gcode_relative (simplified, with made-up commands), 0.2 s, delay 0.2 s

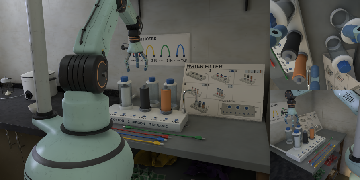R 543 332 268, 6 3 -100, 95 -32 4, 95, tips 0 -55 147, 48 27 146, -48 28 147. Base. Camera -372 -605 495, 66 70 -27, 71 -70 -6

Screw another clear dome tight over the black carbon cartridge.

G91 G1 X18.0 Y-1.4 Z-4.6 A-1.5 B-1.5 C18.8 S94.7
